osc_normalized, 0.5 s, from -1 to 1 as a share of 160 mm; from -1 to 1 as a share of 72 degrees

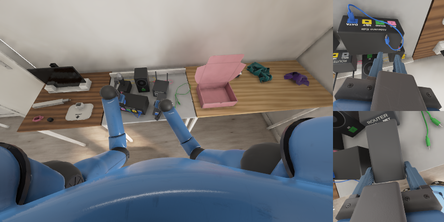R 545 4 155, 54 15 -83, -20 -93 -30, 74. L 572 277 229, 47 12 -88, 27 92 27, 28. Base. Camera 98 -6 860, 49 -4 -87, -8 -100 0

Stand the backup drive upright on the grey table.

[0.014, 0.294, -0.008, -0.212, 0.036, 0.024, -0.31, 0.000, 0.000, 0.000, 0.000, 0.000, 0.000, 0.41, 0.000, 0.000, 0.000]
